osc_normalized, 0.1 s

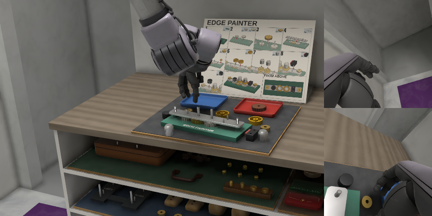R 451 -373 81, -1 -2 -100, 84 55 -2, 45, tips 15 16 124, 23 77 125, 5 77 125, -11 40 66, -27 38 59. L 592 425 230, 0 0 -100, -100 0 0, 96, tips 15 12 123, 26 -105 124, 5 -106 125, -16 -106 122, -40 -102 103. Base. Camera -985 -478 599, 92 13 -36, 11 -99 -7

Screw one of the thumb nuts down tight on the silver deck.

[0.015, 0.013, -0.041, 0.021, -0.006, 0.177, 0.07, 0.000, 0.000, 0.000, 0.000, 0.000, 0.000, 0.000, 0.000, 0.000, 0.000, 0.000, 0.000, 0.000, 0.000, 0.000, 0.000, 0.000, 0.000, 0.000, 0.000, 0.000, -1.00, 0.000, 0.000, 0.000, 0.000, 0.000, 0.000, 0.000, 0.000, 0.000, 0.000, 0.000, 0.000, 0.000, 0.000, 0.000, 0.000, 0.000, 0.000]
